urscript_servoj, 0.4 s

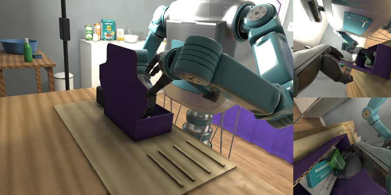R joints 23 18 -47 128 32 -75 -43, 360 15 60, 41 8 -91, -10 99 5, 49, tips 13 15 124, 21 78 125, 5 80 125. L joints 44 41 -18 95 123 -93 -93, 442 175 226, 13 -67 -73, 56 66 -50, 70, tips 15 -4 124, 21 -89 125, 4 -89 125. Torso joints 261. Base. Camera 775 626 383, -55 -76 -34, -82 56 8
servoj([0.3952, 0.3212, -0.8209, 2.2290, 0.5569, -1.3092, -0.7490]) # right
rq_move(124) # right
set_thumb([0.013, 0.015, 0.124]) # right
set_index([0.021, 0.078, 0.125]) # right
set_middle([0.005, 0.080, 0.125]) # right
servoj([0.7687, 0.7162, -0.3166, 1.6592, 2.1422, -1.6160, -1.6285]) # left
rq_move(69) # left
set_thumb([0.015, -0.004, 0.124]) # left
set_index([0.021, -0.089, 0.125]) # left
set_middle([0.004, -0.089, 0.125]) # left
set_torso([0.261])
set_base([0.000, 0.000, 0.0000])

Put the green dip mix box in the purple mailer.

servoj([0.4012, 0.3179, -0.8199, 2.2298, 0.5600, -1.3162, -0.7467]) # right
rq_move(121) # right
set_thumb([0.013, 0.014, 0.124]) # right
set_index([0.021, 0.080, 0.126]) # right
set_middle([0.005, 0.081, 0.125]) # right
rq_move(71) # left
set_thumb([0.016, -0.004, 0.124]) # left
